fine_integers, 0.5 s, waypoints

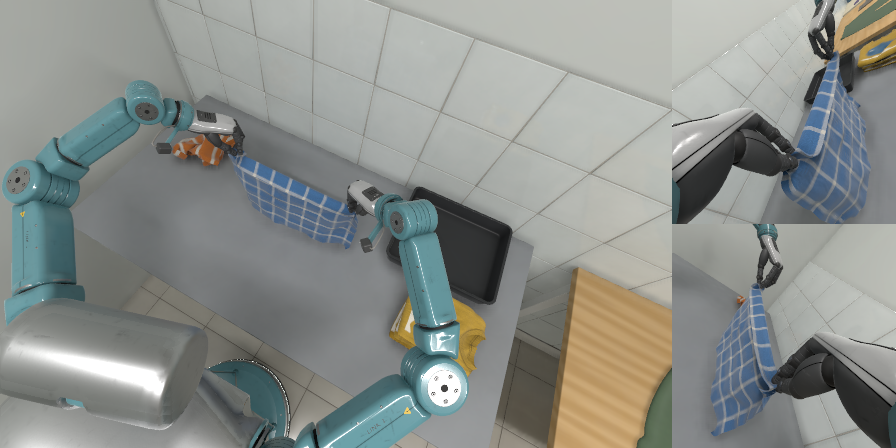R 641 -134 1049, 13 18 -98, 54 81 22, 0, tips 9 45 124, 20 48 125, 5 52 127. L 643 213 1062, 16 -16 -98, -69 69 -22, 0, tips 17 -41 125, 21 -55 126, 2 -46 124. Base. Camera 250 -228 1692, 45 16 -88, 45 -89 7
64061,-13367,104885,8886,29220,3188,0,927,4479,12352,1993,4834,12491,526,5241,12724,64297,21264,106178,-11635,28106,-3169,0,1666,-4079,12492,2145,-5469,12643,249,-4646,12422,0,0,0

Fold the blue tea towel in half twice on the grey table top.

67872,-17158,108866,10381,28249,4109,0,1776,6412,11530,1943,3513,11830,494,4202,12205,67952,19413,109183,-11530,27702,-4087,36,1830,-7087,11050,1962,-3323,11647,473,-3936,12033,0,1,0
